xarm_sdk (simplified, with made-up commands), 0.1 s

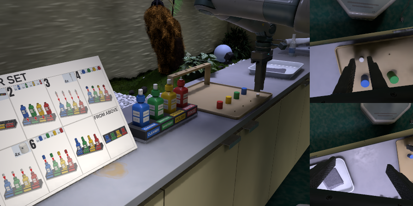R 481 -262 309, 0 0 -100, 14 99 0, 128. L 468 17 46, 0 0 -100, -24 97 0, 30. Base. Camera -354 1265 458, 74 -60 -32, -63 -78 1
right.set_servo_cartesian([480.7, -261.9, 309.0, -180.0, -0.2, 172.2])
right.set_gripper_position(850)
left.set_servo_cartesian([467.6, 16.6, 46.2, -179.9, -0.1, -165.8])
left.set_gripper_position(199)
base.move(0.0, 0.0, 0.0)

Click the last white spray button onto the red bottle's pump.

right.set_servo_cartesian([480.7, -261.9, 308.9, -179.9, -0.2, 172.2])
left.set_servo_cartesian([467.7, 16.4, 40.4, -180.0, -0.1, -165.9])
base.move(-0.1, 0.1, 0.0)
